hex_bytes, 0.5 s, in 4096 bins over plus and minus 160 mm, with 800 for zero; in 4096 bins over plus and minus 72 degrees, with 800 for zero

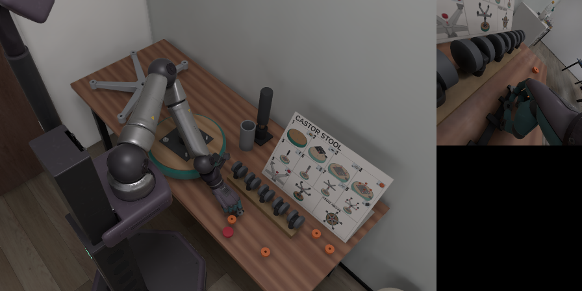R 55 1302 759, 0 100 0, 78 0 -62, 10, tips 17 29 106, 18 63 108, 6 43 72, -10 41 63, -21 39 57. Base. Camera 1307, 1 77 64, 100 -1 0

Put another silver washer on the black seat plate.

801800712800800800FFF80780D7FD8077F38028018017C58018007CF8018057DC800800800
